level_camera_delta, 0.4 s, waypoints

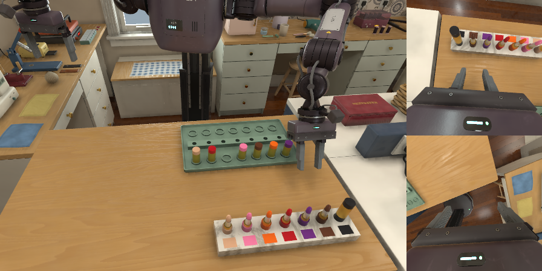R -443 316 718, 0 100 0, -98 0 18, 110. L 293 496 447, 6 88 -47, -99 0 -12, 39. Base. Camera 1500, 1 66 75, 100 -1 0

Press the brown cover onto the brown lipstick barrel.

R500500500500500500500 L410529626500500500503 B500500500
